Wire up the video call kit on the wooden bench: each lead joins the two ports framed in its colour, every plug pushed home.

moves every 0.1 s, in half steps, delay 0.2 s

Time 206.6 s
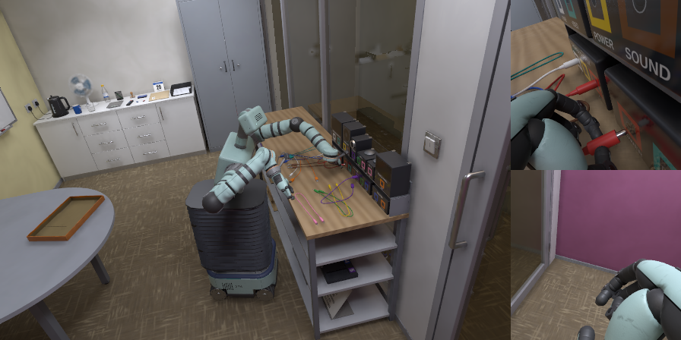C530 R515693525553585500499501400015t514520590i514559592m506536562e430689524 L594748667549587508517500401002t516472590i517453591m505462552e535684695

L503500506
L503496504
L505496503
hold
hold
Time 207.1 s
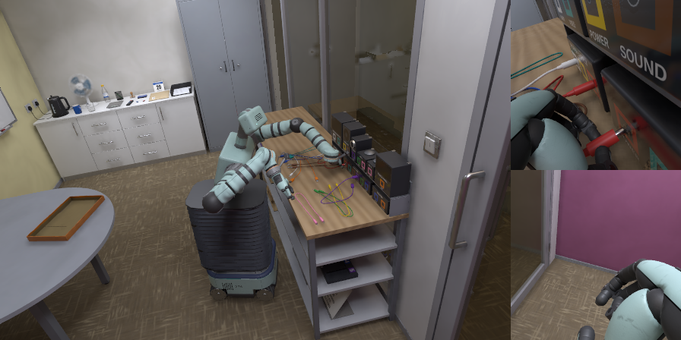C530 R515693525553585500499501400015t514520590i514559592m506536562e430689524 L595749668550586509518500402002t516472590i516453591m505462552e536685694

Lt502488495i502512493
Lt502486493i503514491
Lt502483491i503515489
L501496504t503482490i504517488
L501494504t503480489i505518487
L503492504i504518487
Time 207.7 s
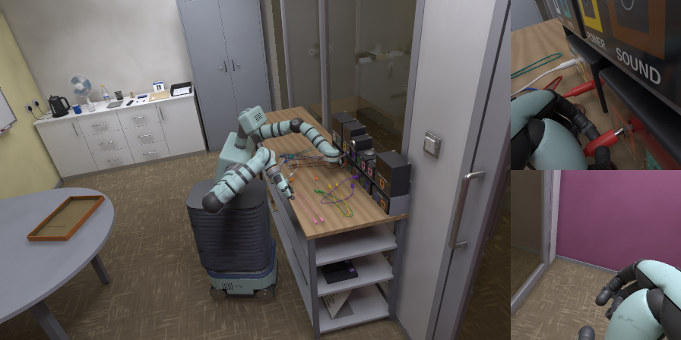C530 R515693525553585500499501400015t514520590i514559592m506536562e430689524 L596749668550586509518500402001t516471590i516453591m505462552e536685694

L503492504t502482490i504517488
L502492502
hold
hold
hold
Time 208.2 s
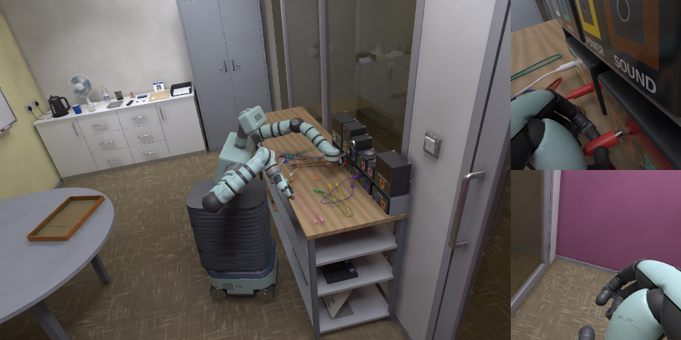C530 R515693525553585500499501400015t514520590i514559592m506536562e430689524 L596748668549586509518500402001t515471590i516453591m505462552e535685694

L505494503500500492500t504480488i505519486
L509494502502500487500t504479487i505520485
L513494502502500489500t504478486i505520484
L517494503i505521484
L519494505
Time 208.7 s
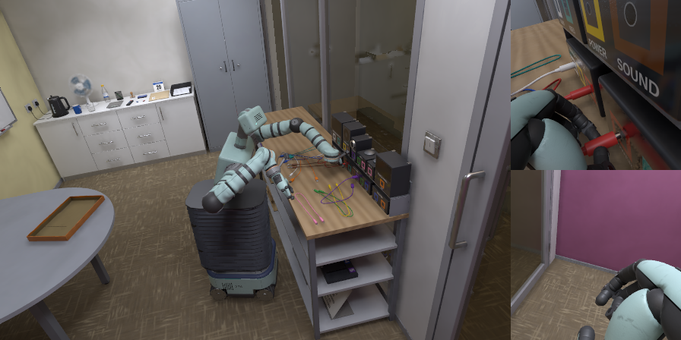C530 R514693525553585500499501400015t514520590i514559592m506536562e430689524 L597747668553584510518500402001t515471590i516453591m505462552e535685694

L521496504t506479487
Lt504479486
hold
hold
hold
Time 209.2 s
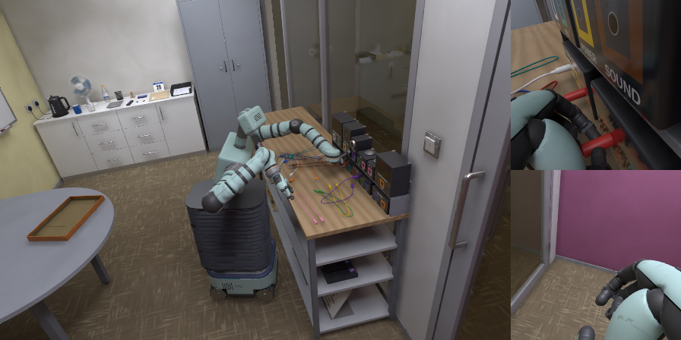C530 R514693525553585500499501400015t514520590i514559592m506536562e430688524 L599747668555583510518500402000t513470589i515453592m505462552e535686693

L507498503t504484491i504518488
L505498503t501494498i501507497
L498496502t500501500i500501500
L494492501t500501500i500499500
L486478501t501502499i500499499
L473460499t500502499i500499499
L457450496t500505500i499494499m500501501
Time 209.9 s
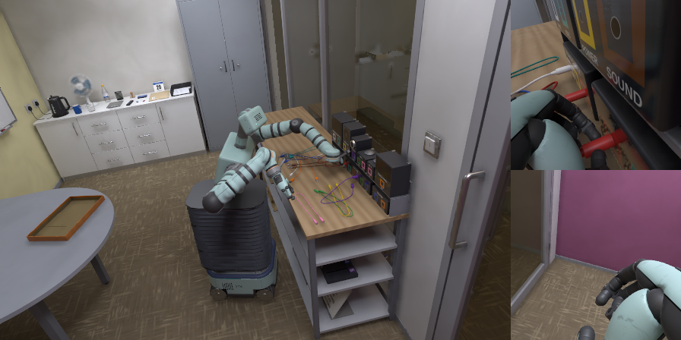C530 R515693525552585500499501400015t514520590i514559592m506536562e430688524 L599746668555583510518500402003t511472590i515451593m505462552e535685693

L442448493t500511502i498488500m500501505
L427448489t500515503i498485500m500502506e486454513
L420450489t501517506i499483502m500501506
L433460490t501517509i499483508m500500505
L452472493t501516512i500486513
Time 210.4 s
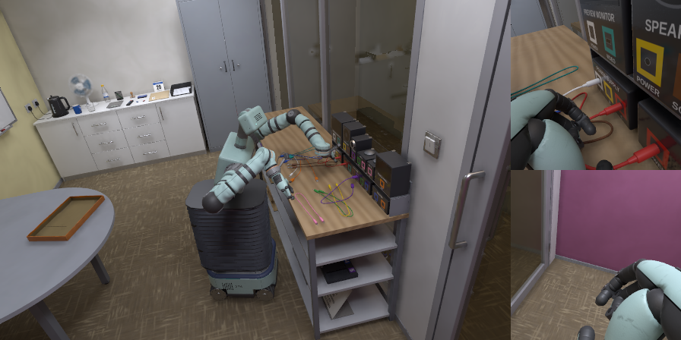C530 R515693525553585500499501400015t514520590i514559592m506536562e430689524 L586734666556582510517500402018t512482591i514439592m505463557e532672697

L473486497t501510509m500500502
Lt500504504i500496504
Lt500501501m500500501
hold
hold
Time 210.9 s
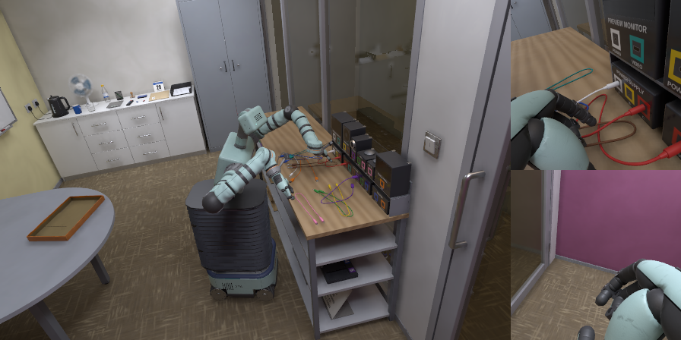C530 R515693525553585500499501400015t514520590i514559592m506536562e430689524 L575728664555583510518500402049t513503604i513419605m505464562e529665698

B496493500
B489481500
B482469500
B477459500
B473453500
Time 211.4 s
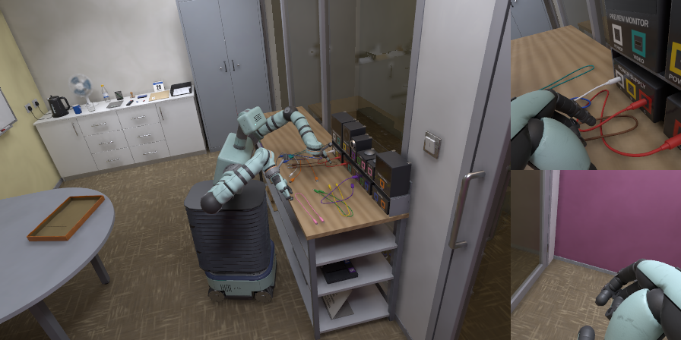C530 R512693522552585499498500400015t514520590i514559592m506536562e427689520 L572729660555583510518500402050t513503605i513418605m505463562e526665694

B472451500
B473452500
B476458500
B481467500
B488479500
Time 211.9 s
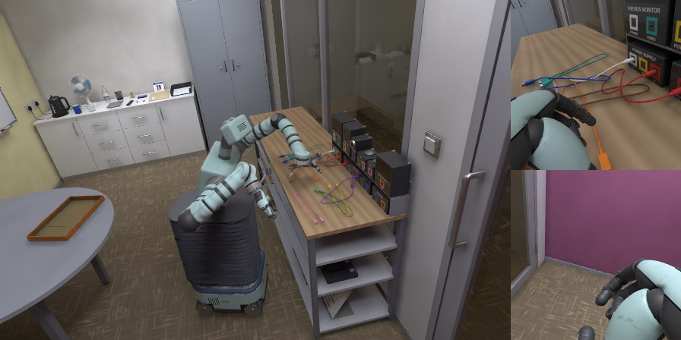C530 R493693496553585500499501400015t514520590i514559592m506536562e410689497 L554728634555583511518501402050t513503605i513418605m505463562e509665671

B495491500
hold
hold
hold
hold
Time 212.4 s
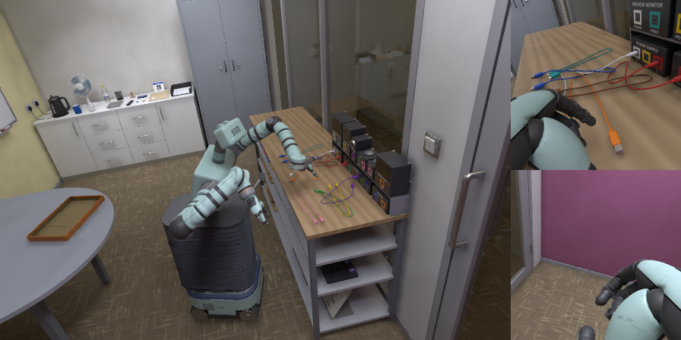C530 R489693490552585500499500400015t514520590i514559592m506536562e404688488 L549729628555583510518500402050t513503605i513418605m505463562e503666662

hold
hold
hold
L499488504
L496478503
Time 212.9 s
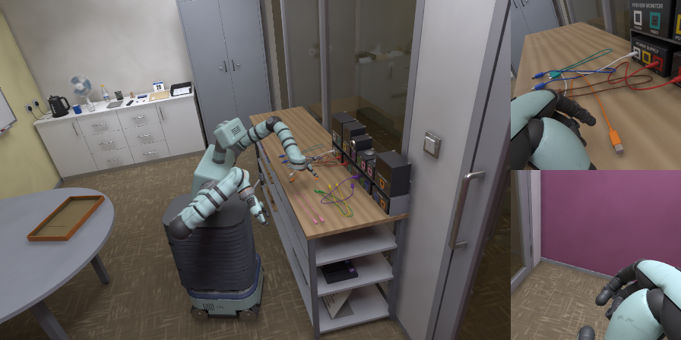C530 R488693489553585500499501400015t514520590i514559592m506536562e403689488 L549728628555583510518500402050t513503605i513418605m505463562e502665662

L496484501
L498492500
hold
hold
hold
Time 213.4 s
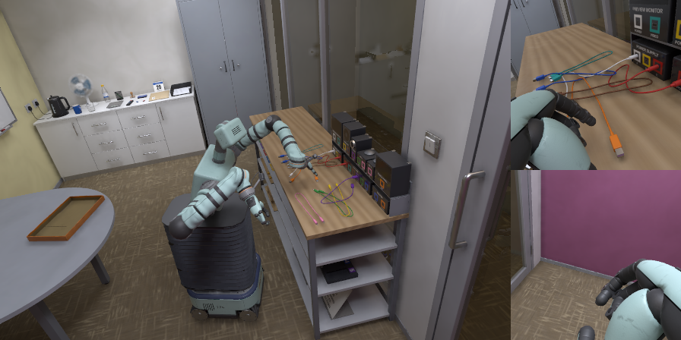C530 R488693489553585500499501400015t514520590i514559592m506536562e403689488 L549726628555583510518500402050t513503605i513418605m505463562e502664662

L500498502
L506498501498504498500
L516498499495510497500
L526498497495514497500
L535496493495520495500e503504504
L543496490493524493500e501500504
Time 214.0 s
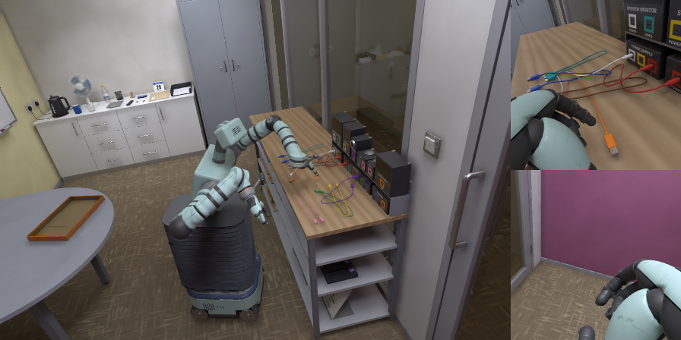C530 R488693489553585500499501400015t514520590i514559592m506536562e403689488 L551726627556582507514499401050t513503605i513418605m505463562e502664663

L548494487488528492500e505504513
L556492483488532490500e506508521
L559492481488536490500e507510517
L563488476486542488500e508510521
L564484472483546485500e507508525
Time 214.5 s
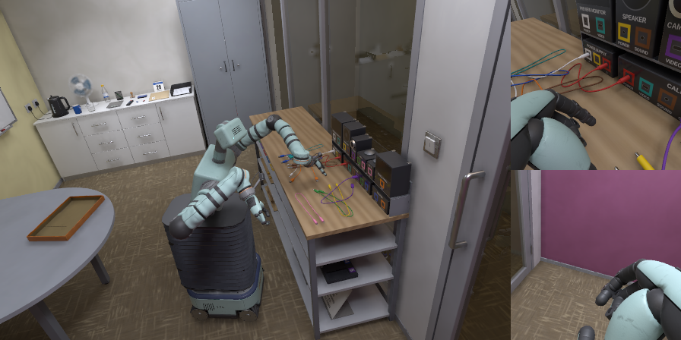C530 R488693489553585500499501400015t514520590i514559592m506536562e403689488 L564725623561578487490491401050t513503605i513418605m505463562e503665666

L560480470483548483500e509512527
L555474467483552483500e508514533
L551470466482556481500e508514531
L543466467482556479500e506514533
L533460467483558477500e506516533
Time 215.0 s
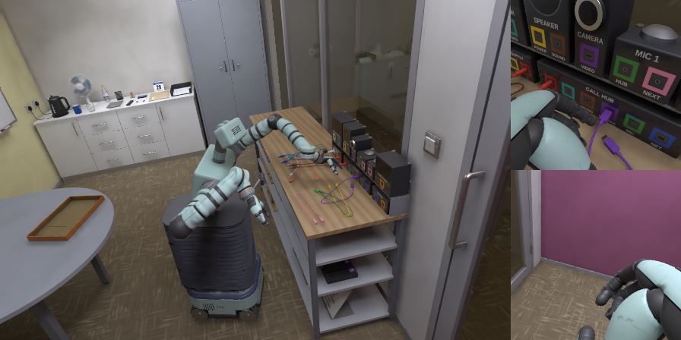C530 R488693489553585500499501400015t514520590i514559592m506536562e403688488 L580722614558568455453482414050t513503605i513418605m505463562e504667673

L519458472483562475500e504514534
L506458478483564475500e503516538
L492456487485564474500e503516538
L479456496485566474500
L465460507487566472500
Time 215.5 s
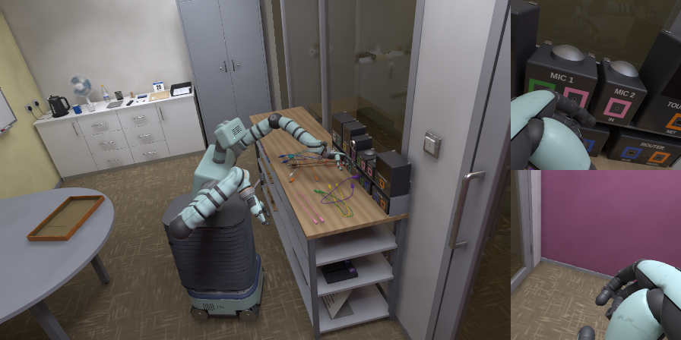C530 R488693489553585500499501400015t514520590i514559592m506536562e403689488 L589712604533549420412487455050t513503605i513418605m505463562e505669683

L455464521489566472500
L446470535492566471500
L440472548494564471500
L437480565497562472500
L438490579501560473500e497514525
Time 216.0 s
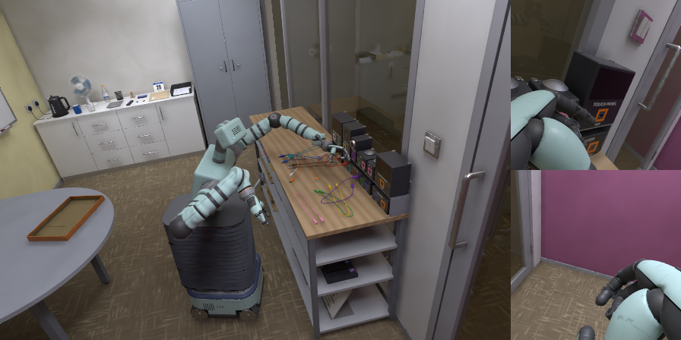C530 R488693489553585500499501400015t514520590i514559592m506536562e403689488 L579702604489537408402509515050t513503605i513418605m505463562e504672693

L437498589505558473500e494510523
L439506599511556473500e496514523
L441516607516554477500e496514521
L444524612518550478500e496514521
L449526616519546480500e497514519
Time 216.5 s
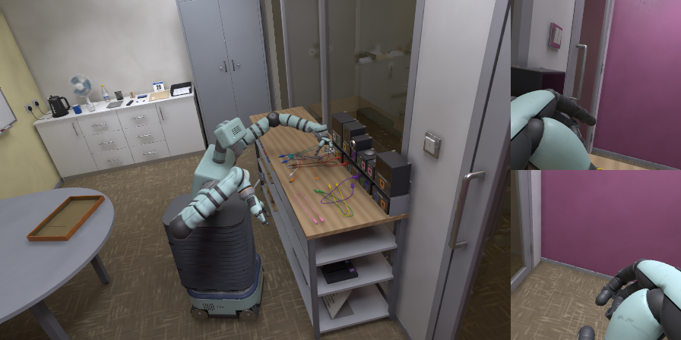C530 R488693489553585500499501400015t514520590i514559592m506536562e403689488 L560700627450548428434532568050t513503605i513418605m505463562e502675703

L453530617521544482500
L458530614523540483500
L464530609524536485500
L467528604524534487500
L472524599524530489500
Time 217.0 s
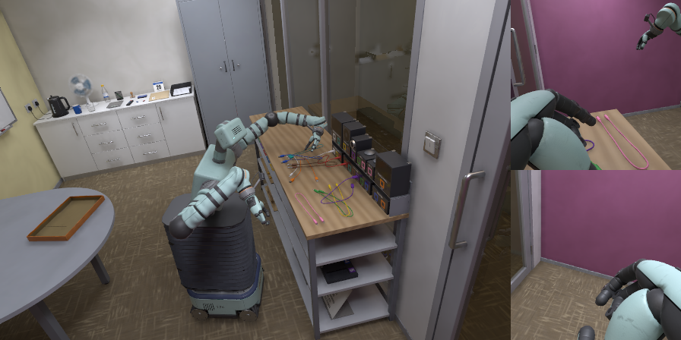C530 R488693490553585500499501400015t514520590i514559592m506536562e403689488 L547709659438569463474526593050t513503605i513418605m505463562e499677710

L476520588520524490500
L480516577519520492500
L484514564517518495500
L487510551513514495500
L489506539509510496500
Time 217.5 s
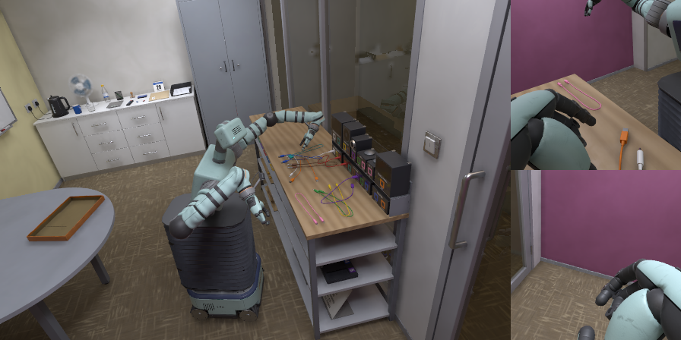C530 R488693490553585500499501400015t514520590i514559592m506536562e403689488 L540716686440580493500508600050t513503605i513418605m505463562e497678715

L490502524506506497500
L494500509504504499500
hold
hold
hold
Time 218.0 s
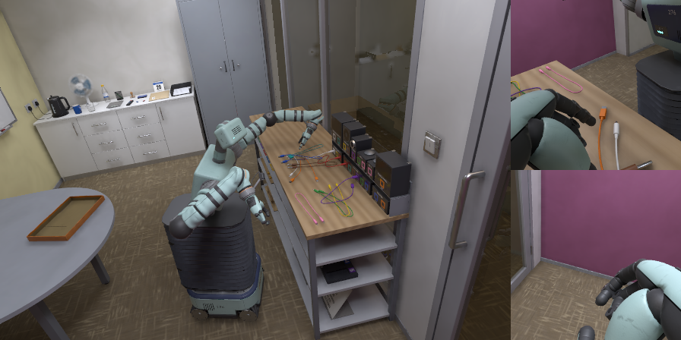C530 R488693490553585500499501400015t514520590i514559592m506536562e403689488 L539718695442582504508500600050t513503605i513418605m505463562e496678716

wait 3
L496496499
hold
L494498499
hold
hold
L498542500
